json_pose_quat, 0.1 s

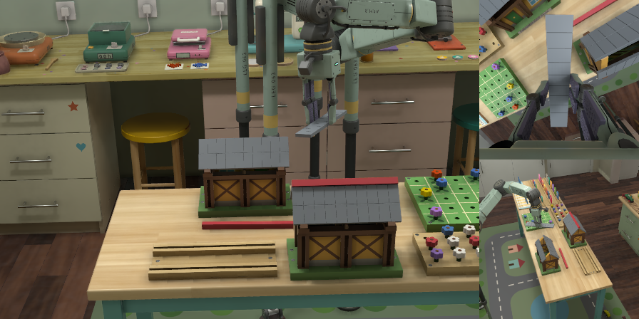R 626 -238 223, 12 1 -99, -77 -63 -10, 37. Base. Camera 2033 -976 831, -85 32 -41, 37 93 -3
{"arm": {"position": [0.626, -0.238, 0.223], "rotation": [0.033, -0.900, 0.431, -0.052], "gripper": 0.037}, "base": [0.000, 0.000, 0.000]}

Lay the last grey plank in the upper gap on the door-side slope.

{"arm": {"position": [0.614, -0.255, 0.227], "rotation": [0.056, -0.862, 0.495, -0.088], "gripper": 0.024}}
